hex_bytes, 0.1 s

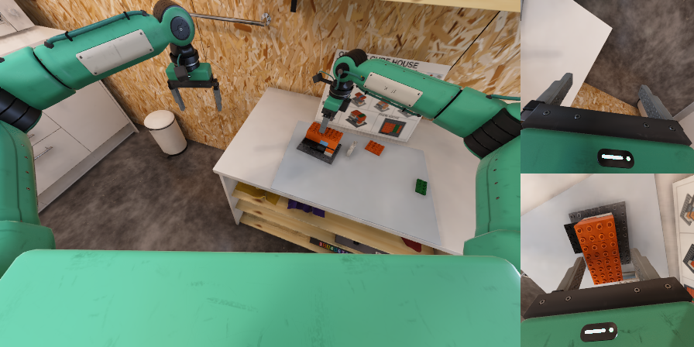R 259 446 542, 0 100 1, 57 -1 82, 76. L -192 338 495, 0 100 0, -100 0 1, 110. Base. Camera 573, 0 82 57, 100 0 0

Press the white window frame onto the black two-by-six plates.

6DE85A8017FD80281E504800800800800800800000800800800
